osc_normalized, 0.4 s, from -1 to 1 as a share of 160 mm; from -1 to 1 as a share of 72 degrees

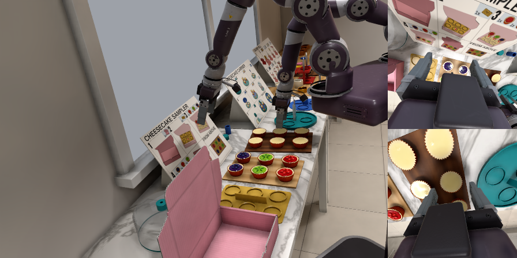R 426 48 83, 12 8 -99, 55 -84 0, 80. L 396 448 261, 27 20 -94, 61 -79 0, 94. Base. Camera -563 995 686, 82 -42 -39, -51 -84 -17

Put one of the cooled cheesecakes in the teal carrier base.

[0.025, 0.037, -0.175, 0.000, 0.000, 0.000, -0.70, 0.000, 0.000, 0.000, 0.000, 0.000, 0.000, -1.00, 0.000, 0.000, 0.000]
